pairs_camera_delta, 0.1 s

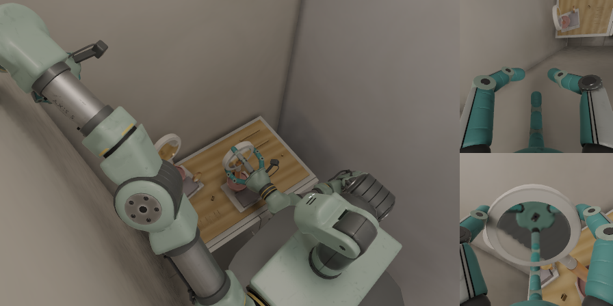R 32 17 1172, -59 -69 43, 22 37 90, 121, tips 0 -74 145, 61 29 147, -56 30 147. L -314 -126 659, -12 9 99, 84 54 5, 40, tips 0 28 147, 24 -14 146, -24 -14 147. Base. Camera 1265, -2 -52 -86

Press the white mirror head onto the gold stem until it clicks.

R: position x=-1 y=-3 z=-2 rotation rx=+0.4 ry=+0.1 rz=-0.2 grip=-15 thumb thumb_x=+0 thumb_y=+54 thumb_z=-3 index index_x=-62 index_y=-31 index_z=-17 middle middle_x=+58 middle_y=-30 middle_z=-18 | L: position x=-1 y=-2 z=+2 rotation rx=-0.1 ry=+0.0 rz=+0.0 grip=+1 index index_x=+0 index_y=+0 index_z=+0 middle middle_x=+0 middle_y=+0 middle_z=+0 | base forward=+0 left=+0 turn_left=+0.0
